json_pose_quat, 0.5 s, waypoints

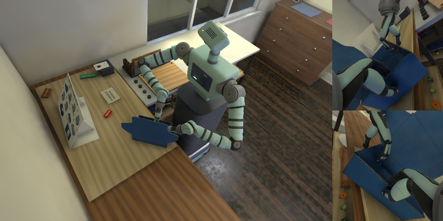R 406 -22 870, 9 6 -99, 81 58 11, 0, tips 12 35 102, 17 43 104, 1 45 103. L 406 103 870, 13 -14 -98, -64 74 -19, 37, tips 13 -14 105, 18 -63 105, 3 -64 105. Base. Camera 920 601 2050, -42 -45 -79, -80 59 9
{"right": {"position": [0.406, -0.022, 0.870], "rotation": [0.028, 0.456, 0.888, 0.050], "gripper": 0.000, "thumb": [0.012, 0.035, 0.102], "index": [0.017, 0.043, 0.104], "middle": [0.001, 0.045, 0.103]}, "left": {"position": [0.406, 0.103, 0.870], "rotation": [0.036, -0.346, 0.933, -0.090], "gripper": 0.037, "thumb": [0.013, -0.014, 0.105], "index": [0.018, -0.063, 0.105], "middle": [0.003, -0.064, 0.105]}, "base": [0.000, 0.000, 0.000]}

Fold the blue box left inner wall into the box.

{"right": {"position": [0.406, -0.023, 0.860], "rotation": [0.025, 0.459, 0.887, 0.046], "gripper": 0.001, "thumb": [0.018, 0.066, 0.082], "index": [0.015, 0.020, 0.090], "middle": [0.004, 0.035, 0.098]}, "left": {"position": [0.407, 0.103, 0.857], "rotation": [-0.007, -0.348, 0.937, 0.016], "gripper": 0.011, "thumb": [0.013, -0.024, 0.104], "index": [0.018, -0.056, 0.104], "middle": [0.003, -0.060, 0.105]}}
